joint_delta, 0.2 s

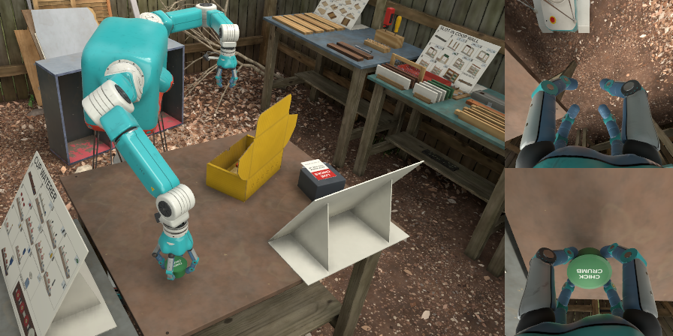R joints 17 111 -64 74 132 -54 -27, 230 -756 814, 0 0 -100, 98 -22 0, 48, tips 0 -30 123, 31 0 123, 0 32 123, -31 0 123. L joints 75 65 -62 126 93 -92 32, 373 220 912, 0 -1 -100, -71 70 -1, 47, tips 0 30 124, 30 0 123, 0 -30 123, -31 0 123. Torso joints 373. Base. Camera 286 -1617 1706, 11 83 -55, 99 -7 9

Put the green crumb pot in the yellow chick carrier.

R516532533611433512551485t500512496i483500495m500483494r517500494 L500500500500500500500501i500500500m500499500r500500500 B500500500
